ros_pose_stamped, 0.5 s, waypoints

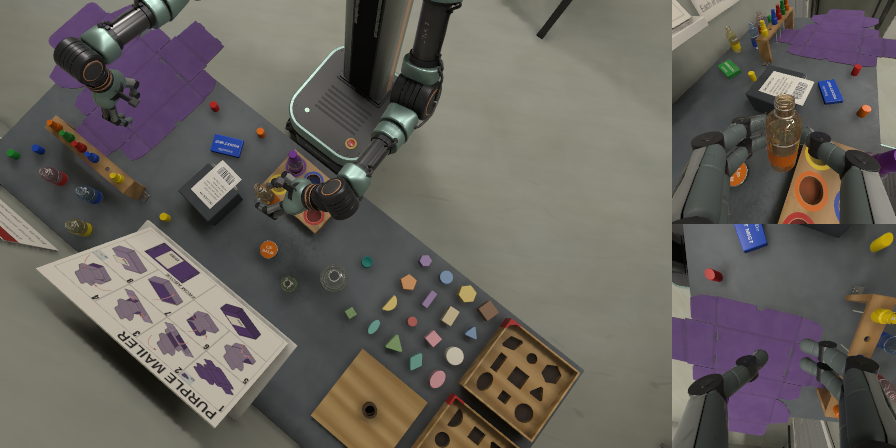R 651 -221 181, 0 0 -100, 98 20 0, 34, tips 0 -26 146, 12 25 146, -12 25 146. L 604 182 162, 32 -70 -63, -94 -30 -14, 31, tips 0 24 144, 12 -24 146, -12 -24 146. Base. Camera 710 479 1303, -13 -10 -99, -62 78 0
right_pose: {position: {x: 0.6508, y: -0.2214, z: 0.1807}, orientation: {x: -0.632, y: -0.775, z: 0.001, w: 0.001}}
right_gripper: {position: 0.0342}
right_thumb: {thumb_x: 0.0000, thumb_y: -0.0261, thumb_z: 0.1456}
right_index: {index_x: 0.0115, index_y: 0.0254, index_z: 0.1462}
right_middle: {middle_x: -0.0115, middle_y: 0.0249, middle_z: 0.1464}
left_pose: {position: {x: 0.6036, y: 0.1822, z: 0.1622}, orientation: {x: 0.713, y: -0.555, z: 0.379, w: 0.199}}
left_gripper: {position: 0.0306}
left_thumb: {thumb_x: 0.0000, thumb_y: 0.0238, thumb_z: 0.1442}
left_index: {index_x: 0.0115, index_y: -0.0239, index_z: 0.1461}
left_middle: {middle_x: -0.0115, middle_y: -0.0238, middle_z: 0.1462}
base: {forward: 0.0000, left: 0.0000, turn_left: 0.000}

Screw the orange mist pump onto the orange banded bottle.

right_pose: {position: {x: 0.6501, y: -0.2213, z: 0.1813}, orientation: {x: -0.632, y: -0.775, z: 0.001, w: 0.000}}
right_gripper: {position: 0.0341}
right_thumb: {thumb_x: 0.0000, thumb_y: -0.0254, thumb_z: 0.1449}
right_index: {index_x: 0.0115, index_y: 0.0255, index_z: 0.1461}
right_middle: {middle_x: -0.0115, middle_y: 0.0255, middle_z: 0.1464}
left_pose: {position: {x: 0.6026, y: 0.1822, z: 0.1628}, orientation: {x: 0.713, y: -0.555, z: 0.379, w: 0.198}}
left_gripper: {position: 0.0157}
left_thumb: {thumb_x: 0.0000, thumb_y: -0.0058, thumb_z: 0.1315}
left_index: {index_x: 0.0115, index_y: 0.0008, index_z: 0.1372}
left_middle: {middle_x: -0.0115, middle_y: 0.0010, middle_z: 0.1372}
base: {forward: 0.0997, left: -0.0972, turn_left: 0.002}
